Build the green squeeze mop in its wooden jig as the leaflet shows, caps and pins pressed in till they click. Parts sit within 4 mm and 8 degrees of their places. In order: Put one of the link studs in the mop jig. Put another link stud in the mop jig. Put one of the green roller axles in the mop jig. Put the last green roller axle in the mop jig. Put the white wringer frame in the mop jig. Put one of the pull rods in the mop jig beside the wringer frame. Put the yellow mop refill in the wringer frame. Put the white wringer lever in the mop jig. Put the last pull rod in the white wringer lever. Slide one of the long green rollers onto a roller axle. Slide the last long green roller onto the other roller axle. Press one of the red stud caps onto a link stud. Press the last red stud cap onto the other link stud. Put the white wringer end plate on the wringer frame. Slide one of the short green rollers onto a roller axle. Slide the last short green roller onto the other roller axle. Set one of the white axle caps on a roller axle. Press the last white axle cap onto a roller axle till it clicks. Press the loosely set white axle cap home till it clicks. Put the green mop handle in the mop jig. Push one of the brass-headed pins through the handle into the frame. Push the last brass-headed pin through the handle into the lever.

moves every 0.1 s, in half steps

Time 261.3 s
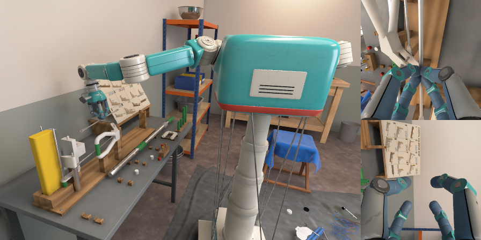C522 R571549550401502512507429570042t500472623i528500623m500528623r472500623e692525546 L414594475523597491416515448002t500507622i508500623m500492623r491500623e460531438

L549500420496500479500
L519500408495502481500
L497500408495500483500
L484500420497500485500
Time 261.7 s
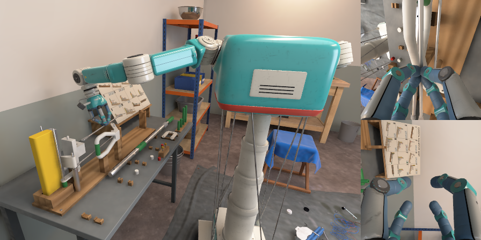C522 R571549549401502512507429570042t500472623i528500623m500528623r472500623e692525546 L420594456536592488419525447002t500507622i508500623m500492623r491500623e464529431

L476500433496500487500
L475500449496500489500
L478500463497500493500
L488498479
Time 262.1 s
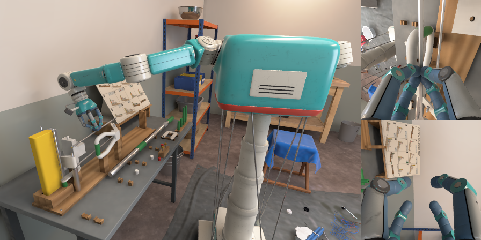C522 R571549550401502512507429570042t500472623i528500623m500528623r472500623e692525546 L416594445544589487422531446002t500507622i508500623m500492623r491500623e461529436

L496498491
hold
hold
hold
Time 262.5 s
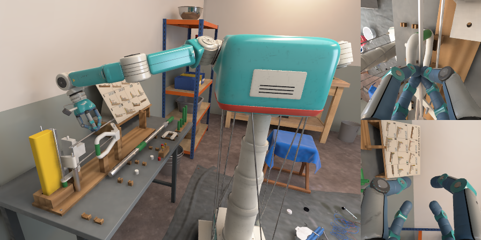C522 R571549549401502512507429570042t500472623i528500623m500528623r472500623e692525546 L416594444544589486422531446002t500507622i508500623m500492623r491500623e460529436

hold
L498506498
L498516498500500502500
L498520500501500504500
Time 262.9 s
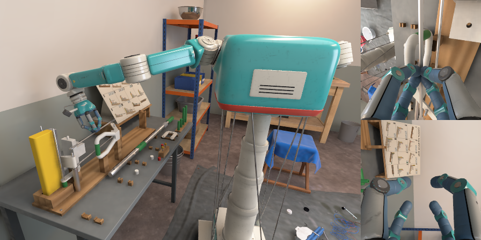C522 R571549549401502512507429570042t500472623i528500623m500528623r472500623e692525546 L416596444543589486421530446002t500507622i508500623m500492623r491500623e461530437

L498518500501500504500t500494497i490501495r508501496
L498510498
hold
hold
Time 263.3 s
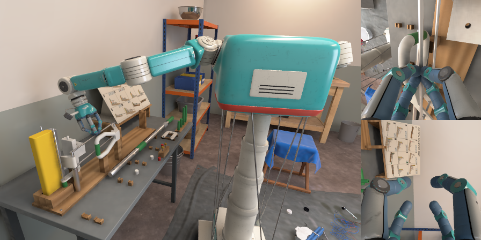C522 R571549549401502512507429570042t500472623i528500623m500528623r472500623e692525546 L416599444542590487421529446002t500507623i508500623m500492623r491500623e461532436

hold
L498502498500502502500
L498504498
L498506498
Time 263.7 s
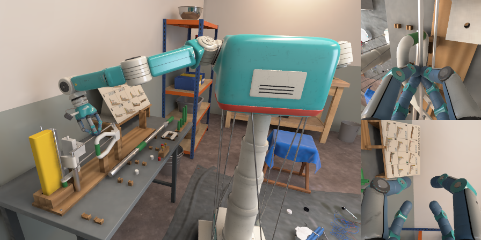C522 R571549549401502512507429570042t500472623i528500623m500528623r472500623e692525546 L416599444541590486420528447002t500507623i508500623m500492623r491500623e461532436

L498508498
L498508498
L498508498
L498510498
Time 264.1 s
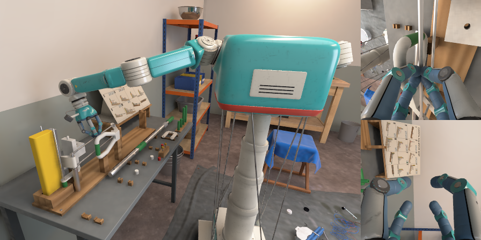C522 R571549549401502512507429570042t500472623i528500623m500528623r472500623e692525546 L415601444541590486420528447002t500507623i508500623m500492623r491500623e461533437

L498510498
L498508498
hold
hold
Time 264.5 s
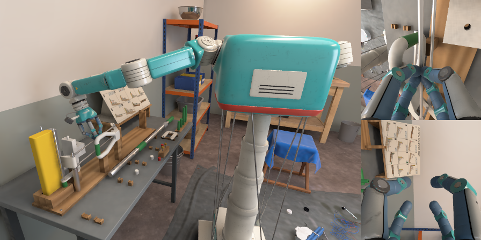C522 R571549549401502512507429570042t500472623i528500623m500528623r472500623e692525546 L415603444541590486420528447002t500507623i508500623m500492623r491500623e461534437

Li490501495r508501496
L498500498t500497498i495501497m500505497r504500498
Lt500501500i501500500m500499500r499500500
Lt500502500i502500500m500498500r498500500
